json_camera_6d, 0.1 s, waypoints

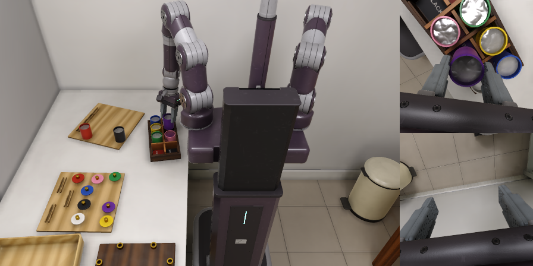R 445 -111 1570, -1 75 67, -100 0 -1, 94. L -143 -72 1507, -11 83 54, -81 -39 44, 49. Base. Camera 1072, 1 -74 -67
{"right": {"position": [0.445, -0.111, 1.570], "rotation": [0.008, 0.666, -0.746, -1.000, -0.004, -0.014], "gripper": 0.094}, "left": {"position": [-0.143, -0.072, 1.507], "rotation": [-0.578, 0.390, -0.717, -0.809, -0.393, 0.438], "gripper": 0.049}, "base": [0.000, 0.000, 0.000]}

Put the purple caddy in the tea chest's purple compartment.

{"right": {"position": [0.445, -0.111, 1.570], "rotation": [0.008, 0.667, -0.745, -1.000, -0.004, -0.014], "gripper": 0.094}, "left": {"position": [-0.143, -0.060, 1.518], "rotation": [-0.578, 0.389, -0.717, -0.808, -0.395, 0.437], "gripper": 0.043}, "base": [0.000, 0.000, 0.000]}
